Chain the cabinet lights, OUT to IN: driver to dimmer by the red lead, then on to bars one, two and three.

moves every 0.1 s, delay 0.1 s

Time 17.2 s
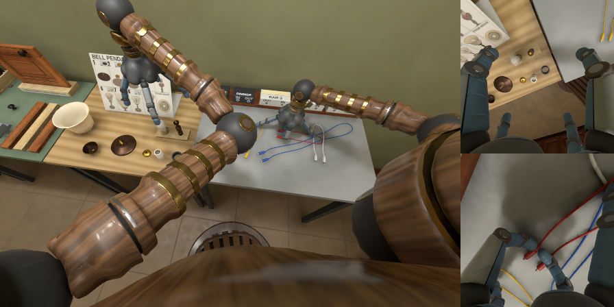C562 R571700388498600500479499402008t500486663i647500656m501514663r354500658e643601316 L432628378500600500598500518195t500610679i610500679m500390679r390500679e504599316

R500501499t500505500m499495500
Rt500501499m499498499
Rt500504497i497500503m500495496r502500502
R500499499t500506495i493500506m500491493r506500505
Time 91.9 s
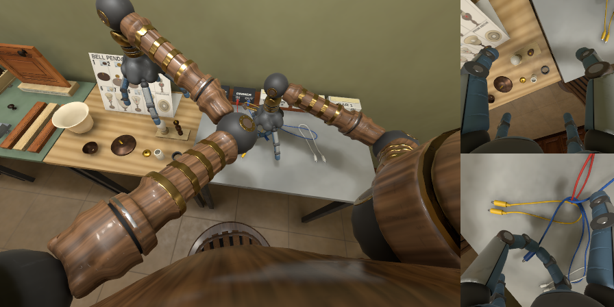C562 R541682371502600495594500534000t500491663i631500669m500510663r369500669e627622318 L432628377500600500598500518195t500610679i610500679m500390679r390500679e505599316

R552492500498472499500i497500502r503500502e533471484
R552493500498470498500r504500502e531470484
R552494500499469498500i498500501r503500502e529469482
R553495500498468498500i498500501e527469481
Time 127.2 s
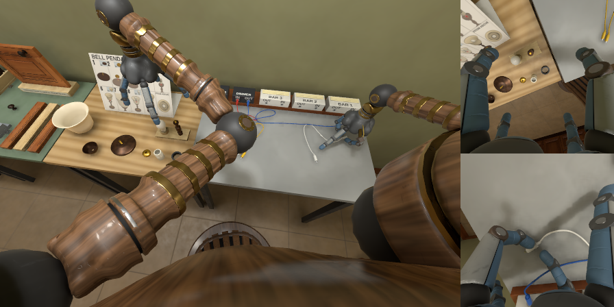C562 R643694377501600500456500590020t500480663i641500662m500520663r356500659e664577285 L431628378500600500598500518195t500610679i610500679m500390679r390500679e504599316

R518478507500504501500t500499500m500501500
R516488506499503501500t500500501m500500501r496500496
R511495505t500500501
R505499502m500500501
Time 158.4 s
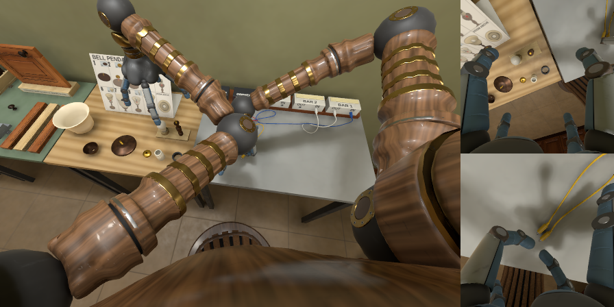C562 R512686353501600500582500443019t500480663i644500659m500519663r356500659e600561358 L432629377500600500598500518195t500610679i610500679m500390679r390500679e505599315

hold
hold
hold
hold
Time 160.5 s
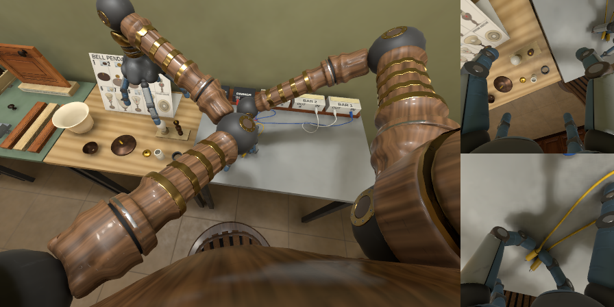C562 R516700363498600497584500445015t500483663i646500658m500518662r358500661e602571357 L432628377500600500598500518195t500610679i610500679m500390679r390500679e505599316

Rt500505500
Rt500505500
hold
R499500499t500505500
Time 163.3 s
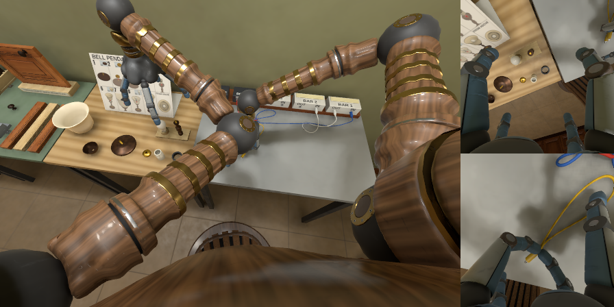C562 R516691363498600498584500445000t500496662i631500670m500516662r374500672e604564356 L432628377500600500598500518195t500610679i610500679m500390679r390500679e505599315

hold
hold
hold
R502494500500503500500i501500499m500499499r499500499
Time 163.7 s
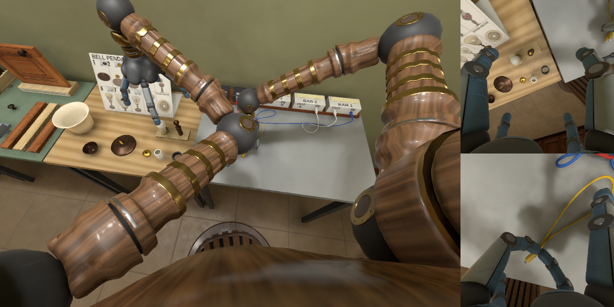C562 R516690363498600497584500445000t500496662i636500666m500516662r372500671e604563356 L432628377500600500598500518195t500610679i610500679m500390679r390500679e505599315

R505488502499508500500r498500499
R515482507499517501500r497500498
R526479513499525502500i499500500e530488484 Le498500502
R537481519498534502500i498500501e538489478
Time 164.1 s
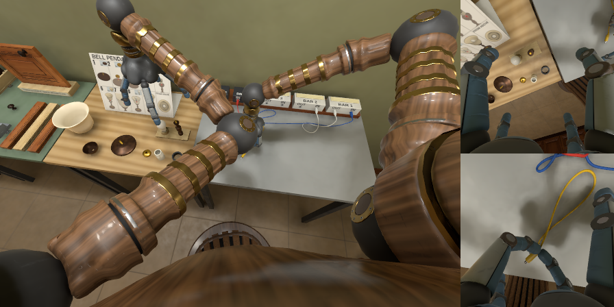C562 R521685366497600497572500431000t500496662i636500666m500516662r370500670e609561354 L432628377500600500598500518195t500610679i610500679m500390679r390500679e505599315

R541484523498540502500i497500502e539495475
R541489523499543503500i496500503m500498499e538500473
R539492521500543503500i495500503r502500501e534500474
R538494520500543502500i495500503m500497498r503500502e529502476
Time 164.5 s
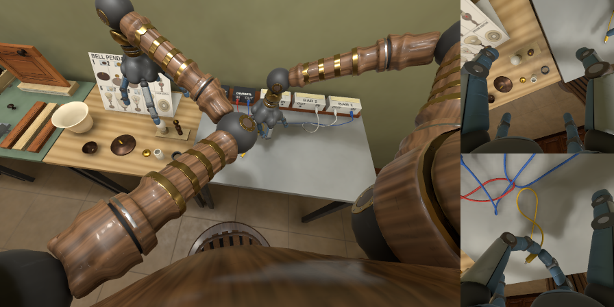C562 R538678376491600499519500402000t500496662i633500668m500516662r369500669e626556343 L432627377500600500598500518195t500610679i610500679m500390679r390500679e505599316

R537495520500543502500i496500502r504500502e527504476
R536498519501543503500i497500502r503500502e525506476
R536498519502543503500e520505479
R536499519502543502500i498500501r501500501e519506480
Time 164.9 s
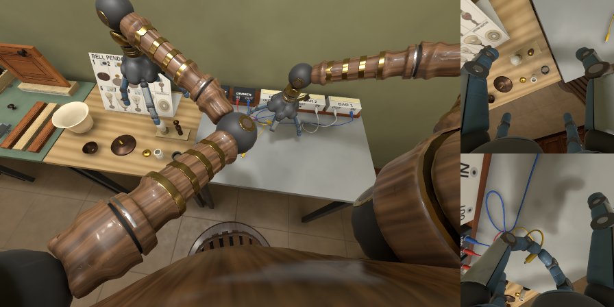C562 R554677385488599506455500411000t500496662i628500671m500516662r373500671e639557331 L432628377500600500598500518195t500610679i610500679m500390679r390500679e504599316

R536500520503543502500e514509483
R538501522503543501500e512509485 Le499503501
R539502522503543501500e510512488
R539500525503541500500e506511492
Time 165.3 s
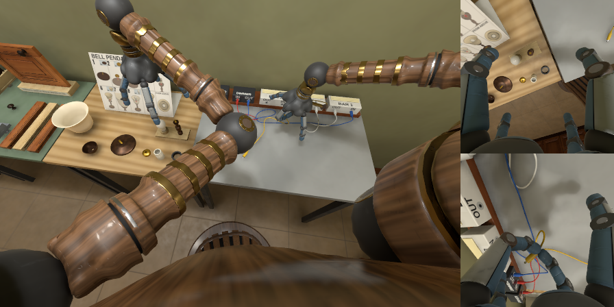C562 R569677394491598515413500450000t500496662i626500672m500516662r374500672e646560323 L432628377500600500598500518195t500610679i610500679m500390679r390500679e504599316

R537503524503537500500e503512496 Le498502501
R532504522503529500500e500511500 Le500497501
R526507518502522499500
R517513512501512499500
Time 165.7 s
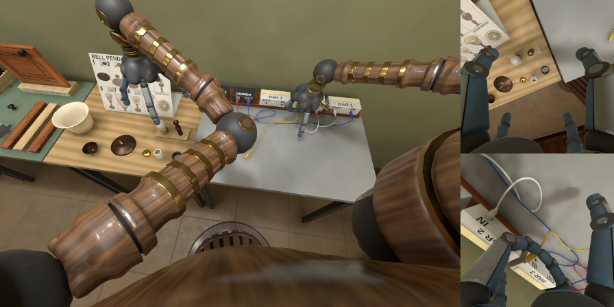C562 R585679405500598521400500503000t500496662i626500672m500516662r374500672e648564320 L431628377500600500598500518195t500610679i610500679m500390679r390500679e504599316

R509515508
R503512503501500499500i501500500m500499499
R500506500i503500499r498500498
R499502499i503500498r497500498
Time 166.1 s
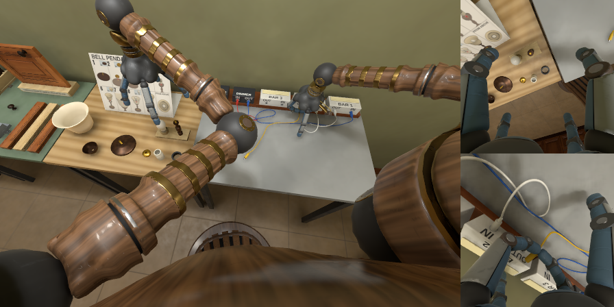C562 R591685409503598522401500514000t500496662i627500671m500516662r374500672e647569321 L432628377500600500598500518195t500610679i610500679m500390679r390500679e504599316

Ri503500498r496500497
hold
hold
hold
R501501499499501500500
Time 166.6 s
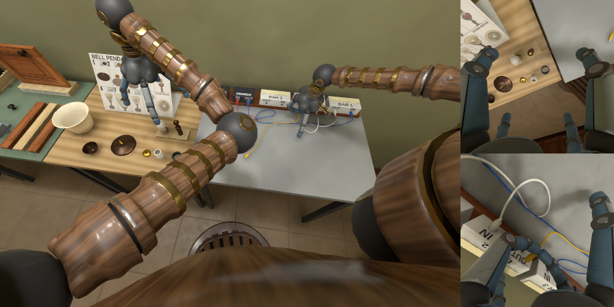C562 R591686410503597522401500514000t500496662i630500670m500516661r370500669e647570321 L432628377500600500598500518195t500610679i610500679m500390679r390500679e504599316

R502504500498501501500
R502505500498501501500
R502503500
R501501499499500500500
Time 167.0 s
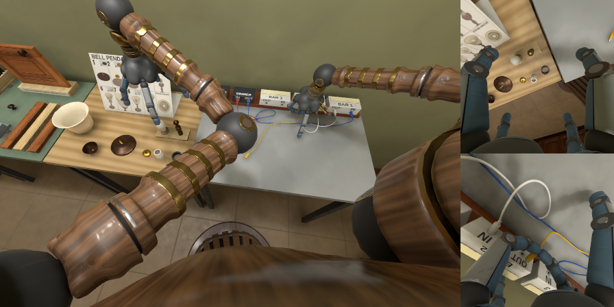C562 R592688410503598520401500515000t500496662i630500669m500516661r369500668e647571321 L432628377500600500598500518195t500610679i610500679m500390679r390500679e504599316

hold
hold
hold
hold
R501501499i501500499m501499500r500500501
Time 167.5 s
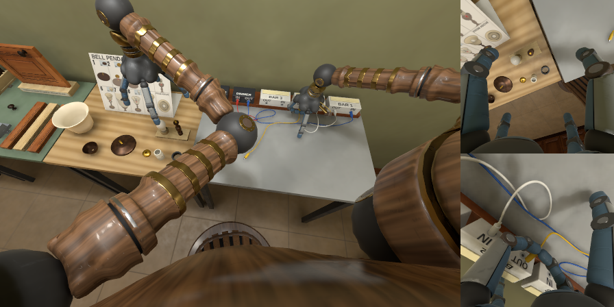C562 R592688410503598519401500515000t500496662i630500669m500516661r368500668e647572321 L432628377500600500598500518195t500610679i610500679m500390679r390500679e504599316

R502503499499501500500
R502504499497501500500
R502504499495500500500i502500499m500499499r502500501
R502503499495500501500r501500501
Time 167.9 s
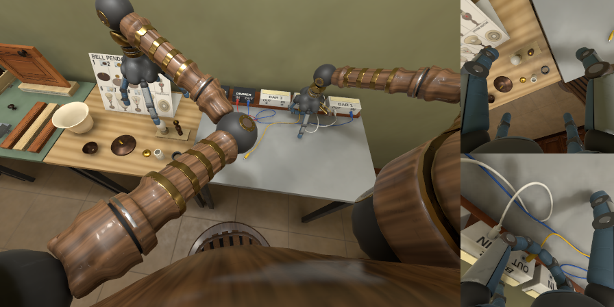C562 R593690410503599517401500515000t500496662i631500669m501516662r364500666e646573322 L432628377500600500598500518195t500610679i610500679m500390679r390500679e504599316

R502503498494500501500i502500499e493503508
R501502498495500500500r504500503
R500501498496500500500r503500502
R499502498r502500502
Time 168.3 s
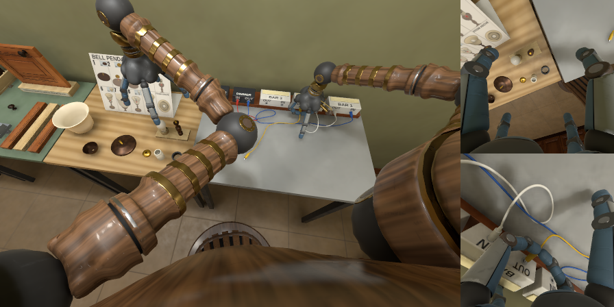C562 R594691410502599511401500515000t500496662i633500668m500516662r360500663e644573324 L432628377500600500598500518195t500610679i610500679m500390679r390500679e504599316

R499502499r504499503
R500502501
R500501502t500501500i501500499r505500504
R499501502r505500504
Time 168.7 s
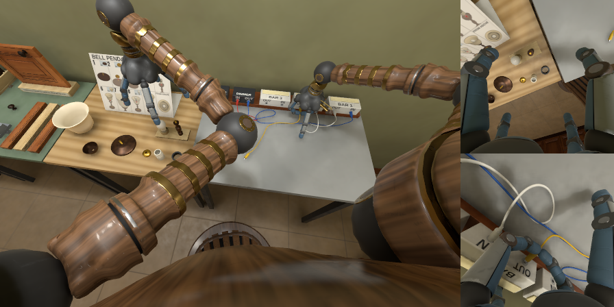C562 R594691411502599510401500515000t500496662i633500668m500516662r359500662e644573325 L432628377500600500598500518195t500610679i610500679m500390679r390500679e504599316

R499500502
R499499502
R499499502
R500499502
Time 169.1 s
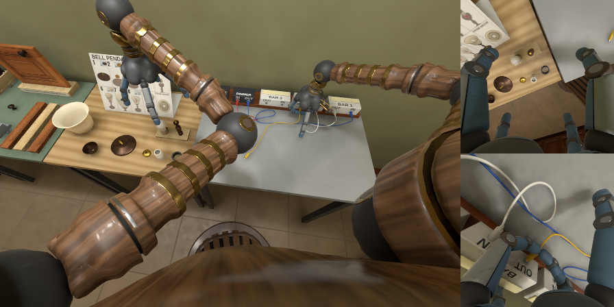C562 R595691412502600510401500515001t500496662i634500667m501517662r361500663e643574326 L432628377500600500598500518195t500610679i610500679m500390679r390500679e504599316

hold
hold
Rm498499500
hold
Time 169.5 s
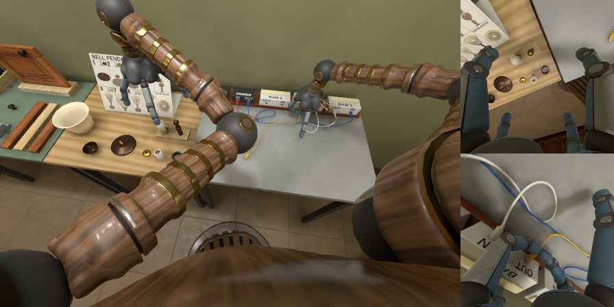C562 R595691412502600509401500515001t500496663i634500667m501517662r361500664e643574326 L432628377500600500598500518195t500610679i610500679m500390679r390500679e504599316

hold
R499497502502500500500t500502497i498500502m498496497r504500503
R500496503504500500500t500503497i493500505r508500505
R500495504504500499500i492500505m498495497r508500506
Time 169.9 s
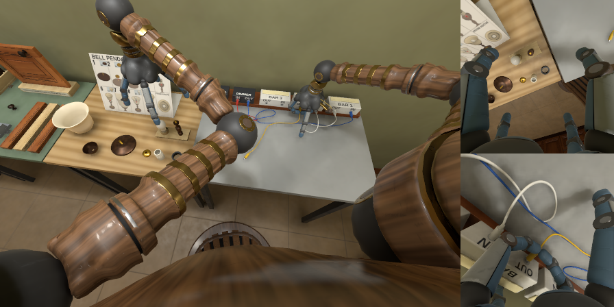C562 R595691412502599511401500515001t500496662i634500667m500516662r362500665e643574326 L432628377500600500598500518195t500610679i610500679m500390679r390500679e504599316

R500494505504499499500i492500505r508500505
R501495507i492500504r508500505
R501495508502500500500i492500504r508500505
R500495509m499495497r508500505
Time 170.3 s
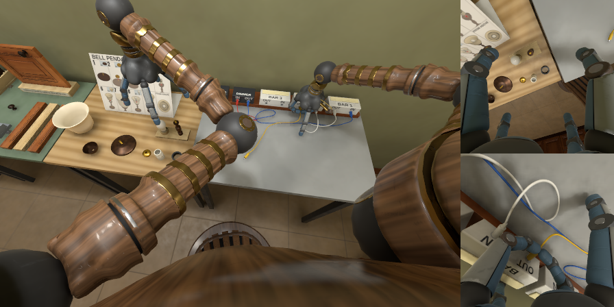C562 R595690413502599514401500514001t500496662i623500673m501516662r370500670e644574325 L432628378500600500598500518195t500610679i610500679m500390679r390500679e504599316

Ri494500503r508500505
R501498507
R501499507e496499505
R501500506
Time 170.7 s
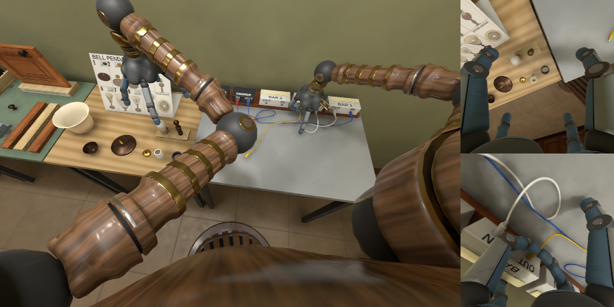C562 R595690414502599515401500514001t500496662i617500676m500516662r375500673e644574325 L432628378500600500598500518195t500610679i610500679m500390679r390500679e504599317

hold
R500499503
R500498500
R499498498
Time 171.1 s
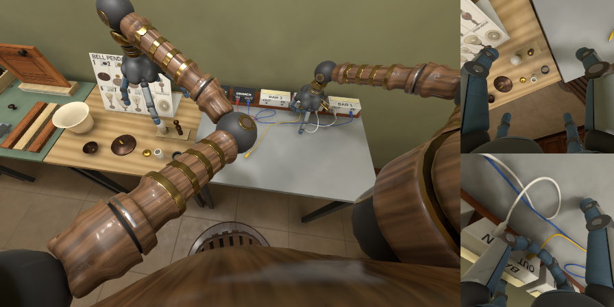C562 R595690414502599515401500514001t500496662i617500677m500516662r375500673e644573325 L432628378500600500598500518195t500610679i610500679m500390679r390500679e504599317

R499498496
hold
hold
hold
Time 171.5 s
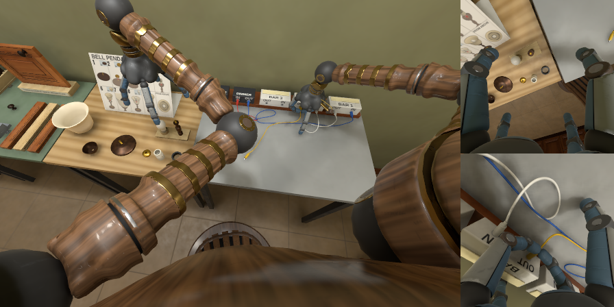C562 R595690413502599516401500514001t500496662i617500677m500516662r375500673e645572324 L431628377500600500598500518195t500610679i610500679m500390679r390500679e504599315

hold
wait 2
Rt500501499m501497498r502500501
Rt500499500m501500500r501500500
Rm500501500r501500500
